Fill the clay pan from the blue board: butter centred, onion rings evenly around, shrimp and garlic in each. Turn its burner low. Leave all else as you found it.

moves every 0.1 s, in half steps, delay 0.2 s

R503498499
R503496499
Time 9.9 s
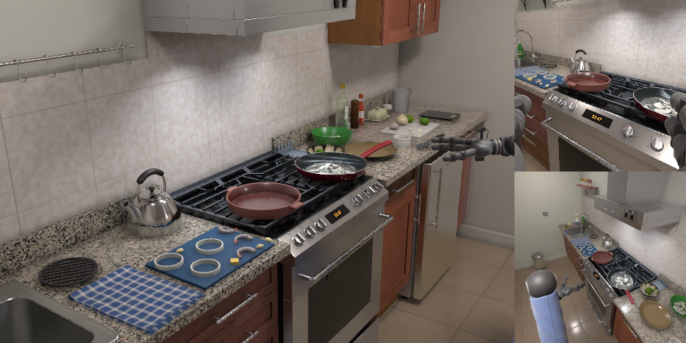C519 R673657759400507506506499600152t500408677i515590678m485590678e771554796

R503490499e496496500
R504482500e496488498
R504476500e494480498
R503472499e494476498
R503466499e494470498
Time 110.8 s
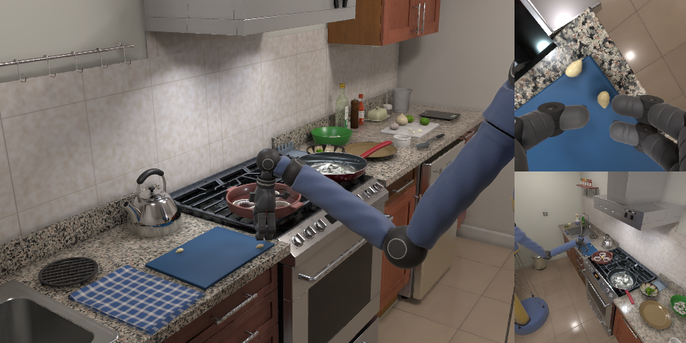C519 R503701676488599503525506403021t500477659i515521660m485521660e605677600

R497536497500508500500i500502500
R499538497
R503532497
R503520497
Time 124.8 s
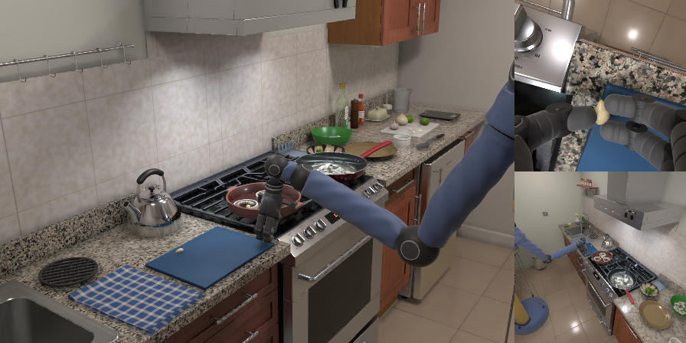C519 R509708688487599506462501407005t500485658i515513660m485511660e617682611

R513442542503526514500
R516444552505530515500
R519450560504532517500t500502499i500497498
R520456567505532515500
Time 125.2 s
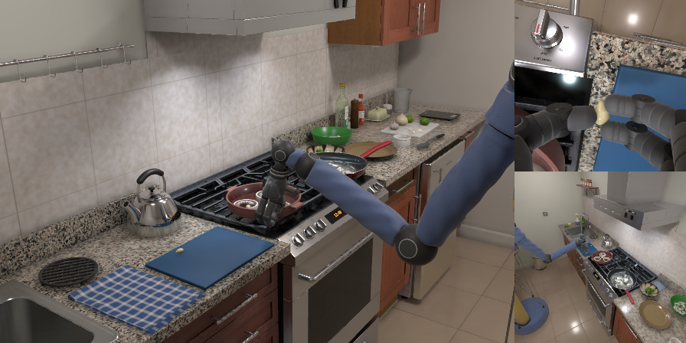C519 R511697695480598510449499414005t500485658i515513660m485511660e616681612

R520468568500532506500
R518476572492534499500
R519486577490534494500
R519490581490534494500
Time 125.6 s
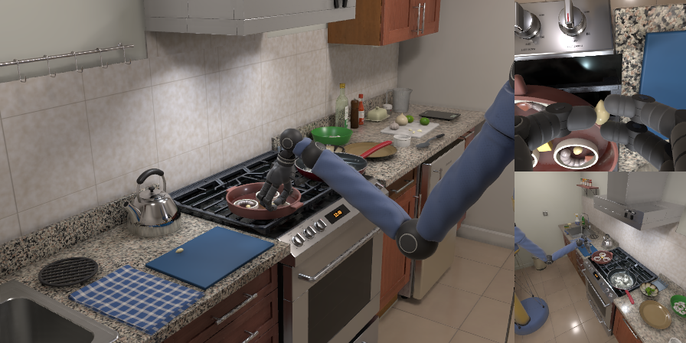C519 R514689710477596516430495428005t500485658i515513660m485511660e618681619

R522494580490534494500
R521496575488534493500
R518500568489532491500
R514506562489530491500
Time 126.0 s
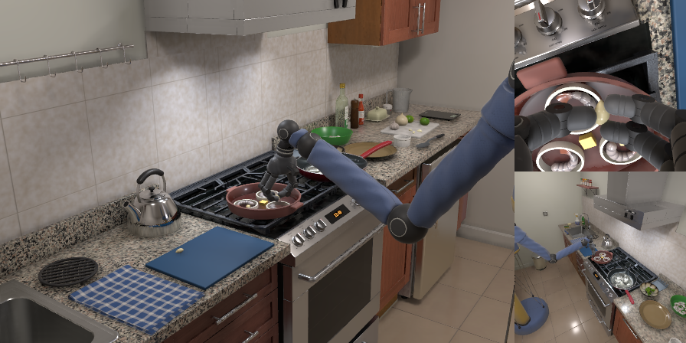C519 R518689727485598512414493449005t500485658i515513660m485511660e615674633

R512518555484526485500
R510524545483520482500
R507514526489510489500
R506502507497504497500
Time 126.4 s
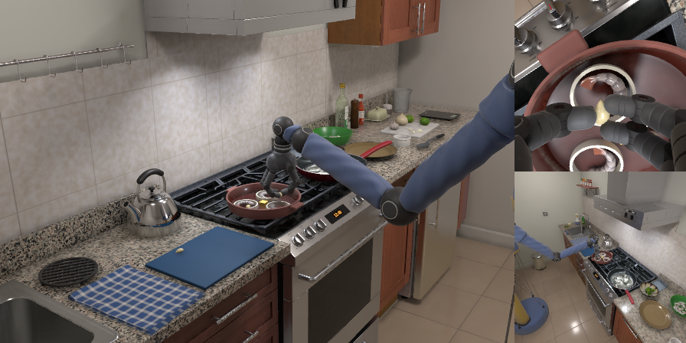C519 R521692740497600503405498468005t500485658i515513660m485511660e611666646

hold
hold
hold
hold
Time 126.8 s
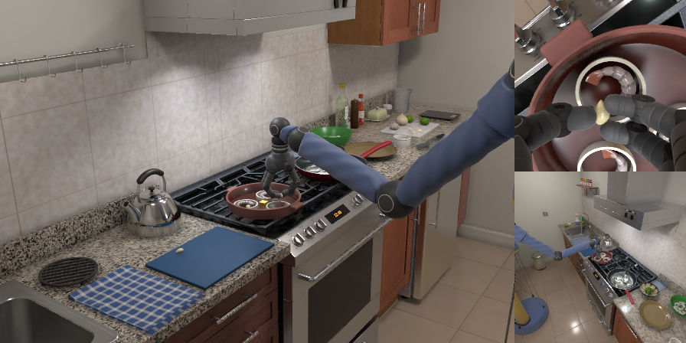C519 R522693742500600500404500472005t500485658i515513660m485511660e609662651

R502510496
R502524494
R504530495
R503524497
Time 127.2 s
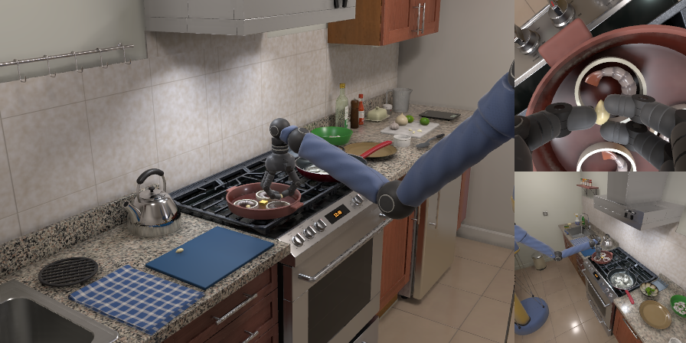C519 R522695742500600500404500472005t500485658i515513660m485511660e610662651

R503518497
R503510497
R503504497
hold
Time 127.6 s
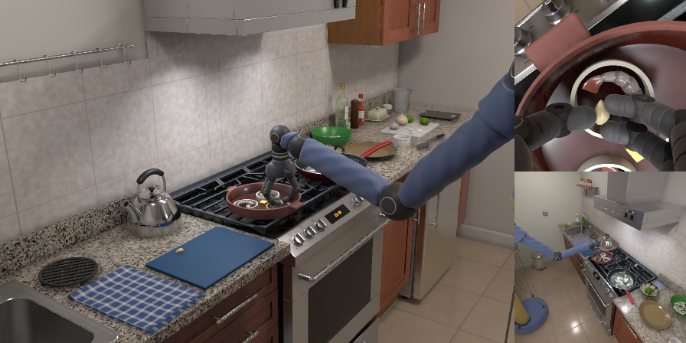C519 R522701742500600500404500472005t500485658i515513660m485511660e611664650

hold
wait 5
Rt500501500i500498499m500499499
Rt500501500i500499500m500499500
Rt500498500i500502500m500502500
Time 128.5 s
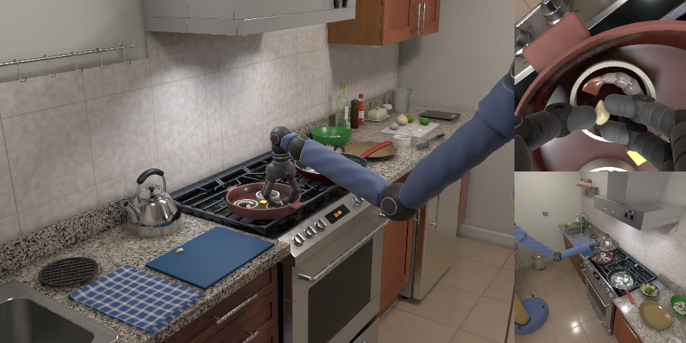C519 R522702742500600500404500472005t500485658i515513660m485511660e611664650

Rt500497500i500503500m500503500
Rt500496500i500505500m500504500
hold
Rt500497500i500502500
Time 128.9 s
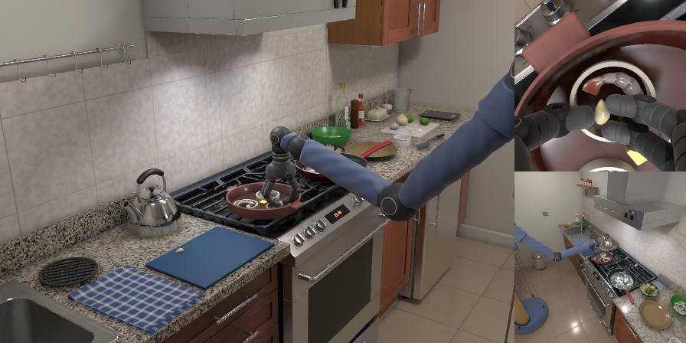C519 R522702742500600500404500472009t500483658i515515660m485513660e611664650

hold
Rm500501500
hold
R503484497
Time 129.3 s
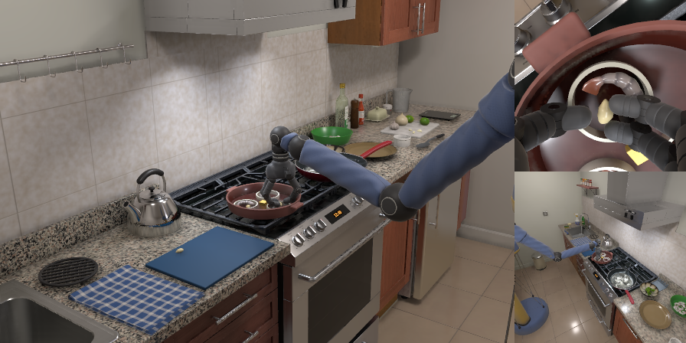C519 R522702742500600500404500472014t500480658i515518660m485515661e611664650

R500464496
R490450487504506506500t500501500
R475446472510514513500
R456454454511522515500
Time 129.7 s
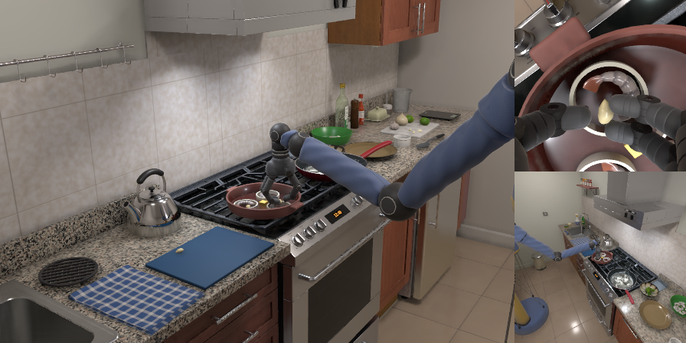C519 R521697742499600501404499472015t500479658i515518660m485516661e611664650

R439464443507526516500
R428480434503528514500
R422490432497532512500
R421494429495532511500
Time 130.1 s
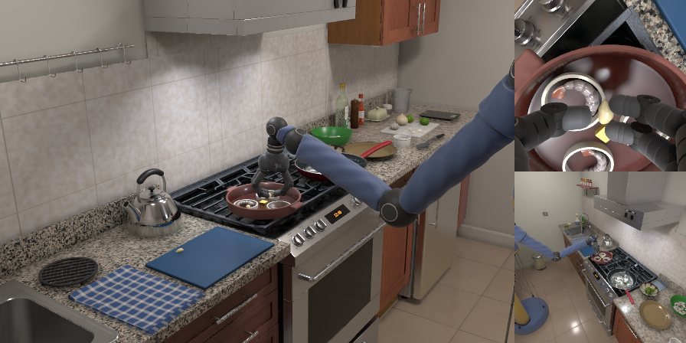C519 R510689732489599507401490488014t500480658i515518660m485516661e610666644

R419494428493532512500
R420494426494532510500
R421494429494530510500
R419496428495530511500
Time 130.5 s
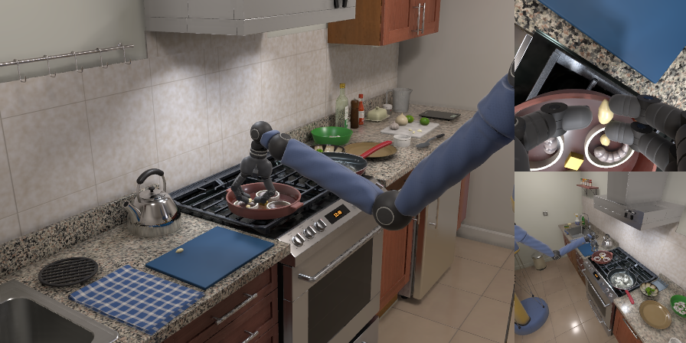C519 R493689717484598507402483512014t500480658i515518660m485516661e604666638

R420496426495530511500
R420496426494530510500
R421496429494530510500
R420498426494532510500
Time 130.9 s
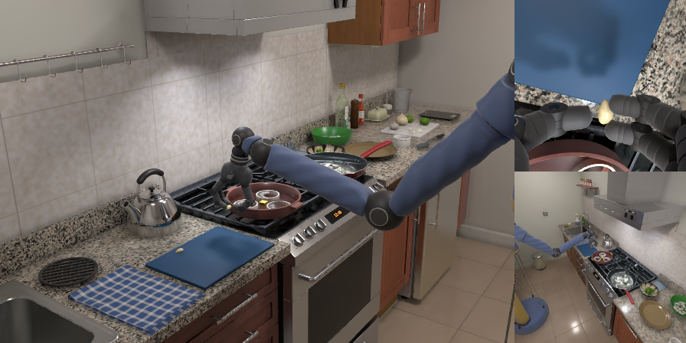C519 R475689702479597508409477534014t500480658i515518660m485516661e597663632

R422504427495532513500
R423512430493532506500
R427522436490530494500
R427528440487528488500
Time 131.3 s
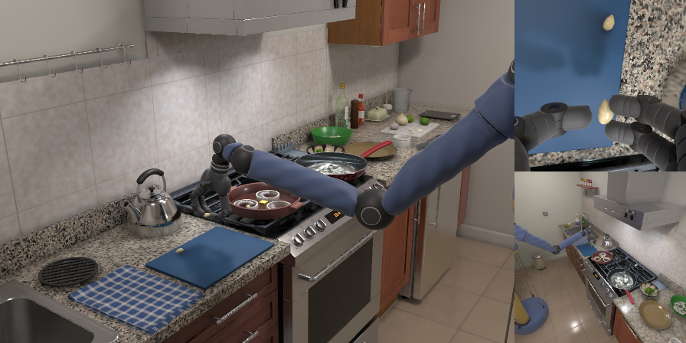C519 R457690687474596509421473556014t500480658i515518660m485516661e589659625

R433536442486526486500
R442536446486524486500
R452528454490522487500e413384486
R468518468493516491500
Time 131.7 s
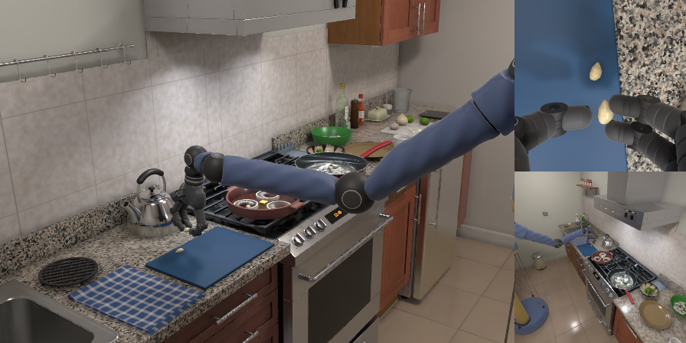C519 R442698675485599504433487573014t500480658i515518660m485516661e573644621

R488504482
hold
hold
hold
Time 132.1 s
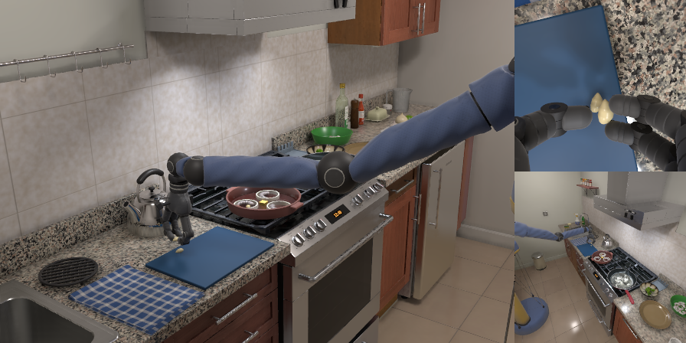C519 R436702670491600501440494580014t500480658i515518660m485516661e561628619

R506514496500508500500t500499500i500502500m500504500
R507532494500516500500t500496500i500505500m500507500
R507538494500514500500
R505532498
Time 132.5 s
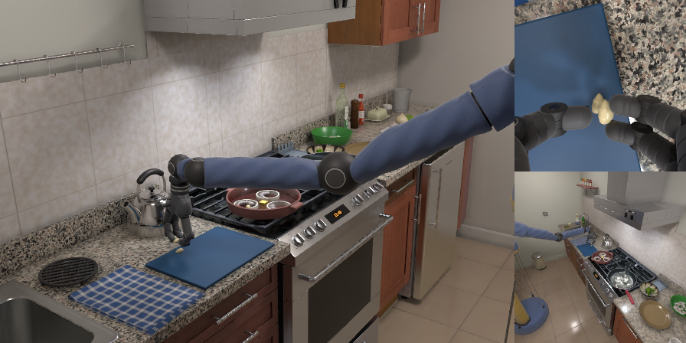C519 R436705669491600501443494582016t500480658i515519660m485518661e561628619

R505522498
R505514498
R505504498m500500499
hold
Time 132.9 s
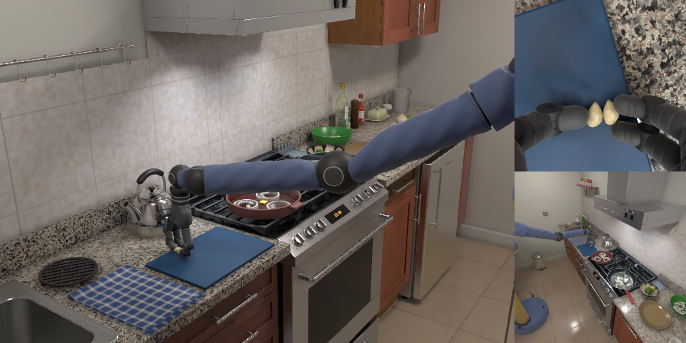C519 R436712669491600501447494584024t500477658i515523660m485523661e561627618

hold
Rt500499501i500501500
hold
hold
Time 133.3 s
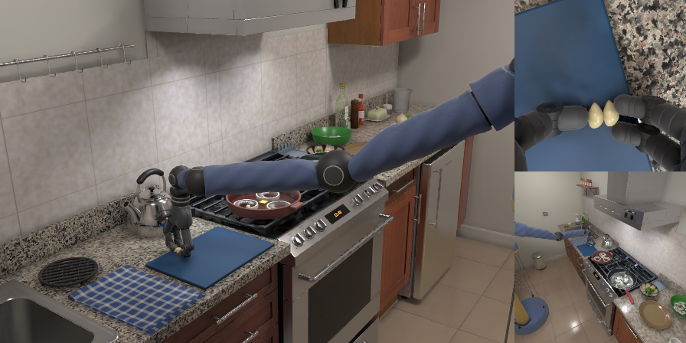C519 R436713669491600501447494584024t500477658i515523660m485523660e560627618

Rt500499502m500500501
hold
hold
Rt500498502
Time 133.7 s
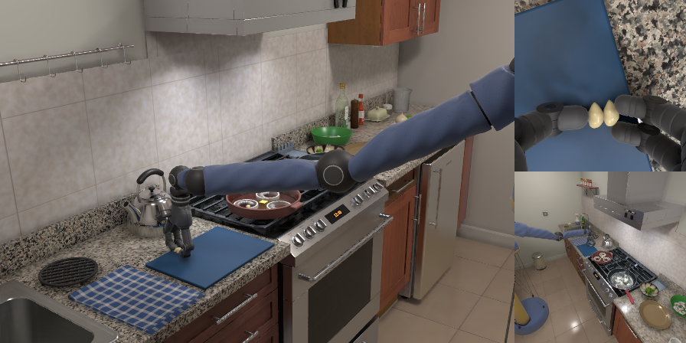C519 R436713669491600501447494584024t500477658i515523660m485522660e560627618

Rt500503501i500496500m500496500
Rt500504500i500495500m500495500
Rm500495500
Rt500500499i500500499m500499499
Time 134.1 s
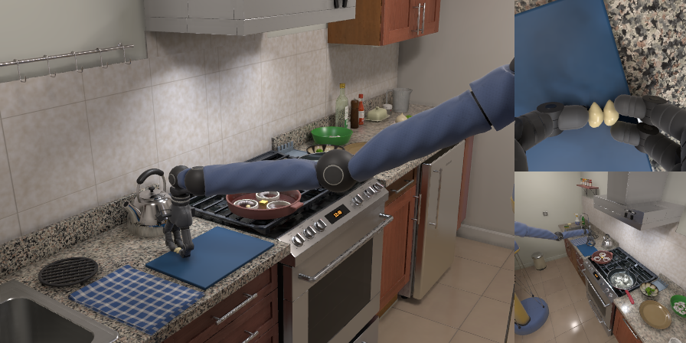C519 R436712669491600501447494584022t500477659i515522660m485521660e560627618

Rt500501499i500499499m500498499
hold
R507496499t500502499i500498499
R507490499
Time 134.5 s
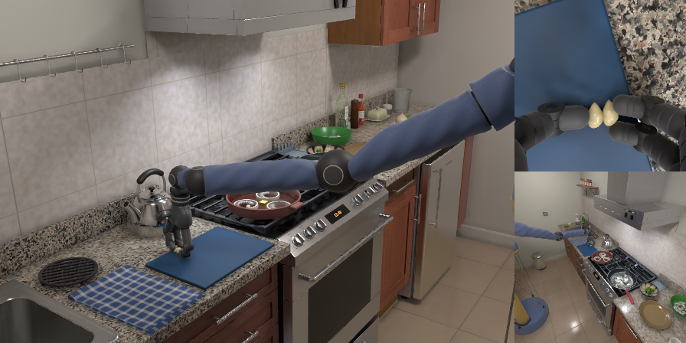C519 R436713669491600501447494584021t500478658i515521660m485520660e560627618

R507482499
R507466503t500503499
R513454510501500503500m500497499
R529448529504498506500
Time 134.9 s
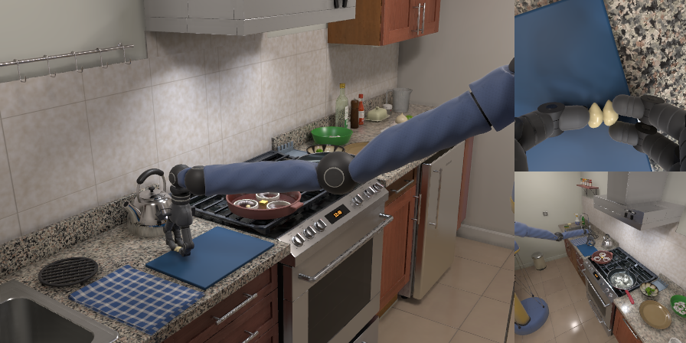C519 R436711669491600501447494584021t500478658i515521660m485520660e561628618

R547448549507496509500
R558448569509496510500
R564452578508496512500
R565456578508496512500
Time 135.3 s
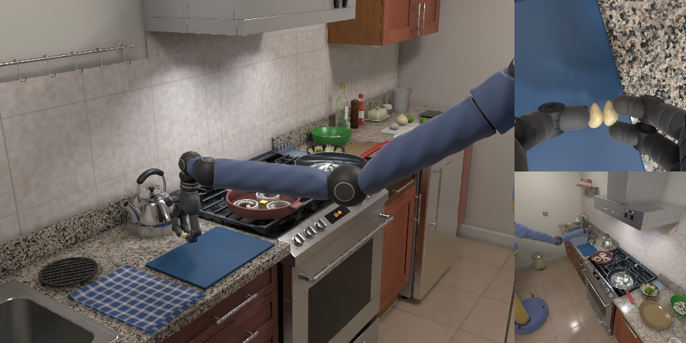C519 R443701676486599505445488583020t500478658i515521660m485520660e568638620

R567460579508494512500
R566464581507494509500
R570470582507496505500t500502500
R568480582504496500500
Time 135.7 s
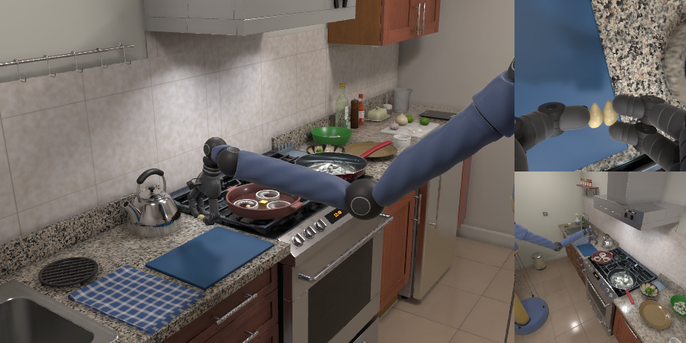C519 R455692693476597509443479580020t500478658i515521660m485520660e581651626

R568486584500494494500
R569492586499494491500
R567494585499496491500
R568496584499496491500t500503499
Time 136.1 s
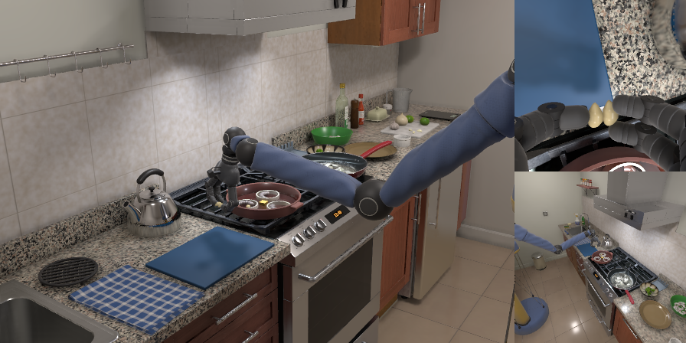C519 R470689711477597510440478577021t500478659i515521660m485520660e589655634

R568494582499494491500
R568496582499494491500
R568494584499496491500
R568494584499496491500
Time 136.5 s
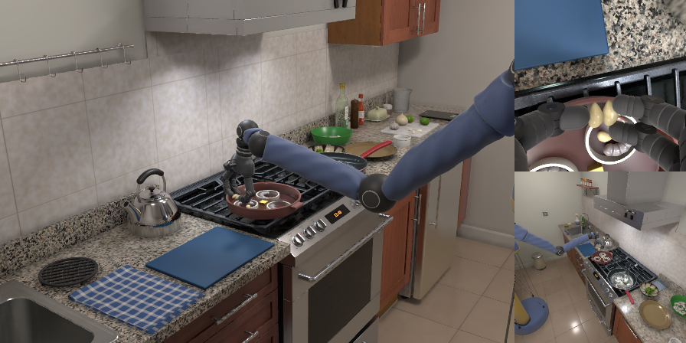C519 R484689729483598508436482575020t500478659i515521660m485520660e594654645

R568496582499496493500
R566496581500494494500
R568498584501494492500
R565502578498494488500
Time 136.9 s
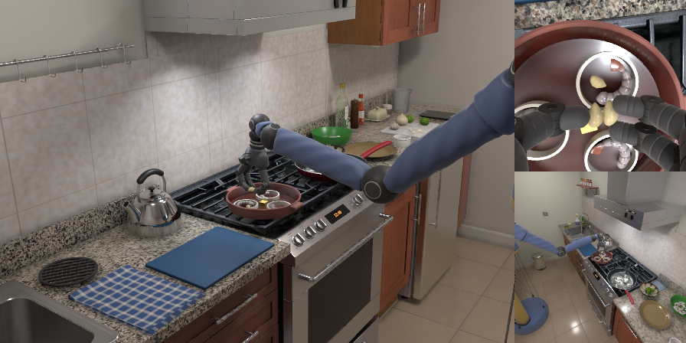C519 R498689748488599507433487573020t500478659i515521660m485520660e598651655

R559508572496496490500
R548514558492496488500
R538518545492496488500
R521510523494498493500
